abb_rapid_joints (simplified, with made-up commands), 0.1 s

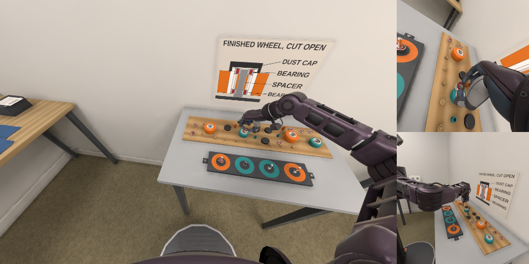R joints 74 61 -76 98 93 -56 -19, 517 -206 937, 1 -1 -100, 61 79 0, 9, tips 14 24 91, 15 53 92, 6 37 54, -8 34 49, -18 33 44. Torso joints 643. Base. Camera 129 -2 1362, 66 1 -75, 1 -100 0
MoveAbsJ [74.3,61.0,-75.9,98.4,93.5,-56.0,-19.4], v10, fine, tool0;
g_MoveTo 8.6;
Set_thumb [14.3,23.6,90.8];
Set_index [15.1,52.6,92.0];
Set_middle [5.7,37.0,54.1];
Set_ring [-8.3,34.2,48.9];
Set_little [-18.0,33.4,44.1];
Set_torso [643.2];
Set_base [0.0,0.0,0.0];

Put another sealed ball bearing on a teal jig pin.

MoveAbsJ [72.0,68.3,-75.6,112.3,90.6,-53.8,-12.6], v600, fine, tool0;
g_MoveTo 0.0;
Set_thumb [14.4,27.9,88.9];
Set_index [16.1,46.2,89.1];
Set_middle [5.7,37.5,53.1];
Set_ring [-8.3,34.9,47.2];
Set_little [-17.6,33.3,44.0];
Set_base [-0.1,-0.1,0.0];
